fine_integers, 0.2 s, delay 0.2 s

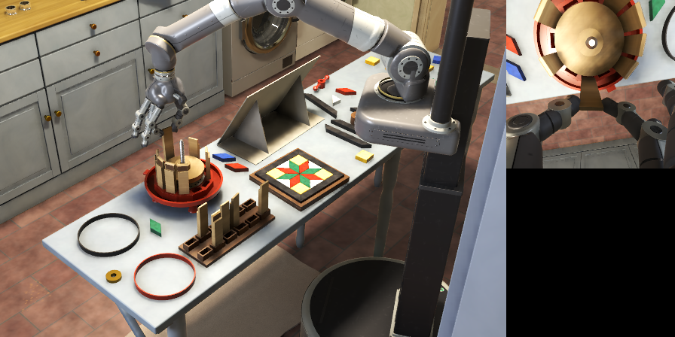R 736 127 986, 1 3 -100, 62 79 4, 25, tips 0 -25 176, 30 95 176, 0 23 178, -30 94 176. Base. Camera -11 1821 2147, 22 -78 -58, -96 -27 1
73588,12749,98608,10256,29656,575,2504,0,-2490,17550,3034,9517,17597,0,2344,17763,-3034,9427,17641,0,0,0

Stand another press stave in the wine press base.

73460,12776,97733,10218,29603,609,1050,0,-1016,16995,3034,9509,17604,0,40,16827,-3034,9434,17635,2,1,-3
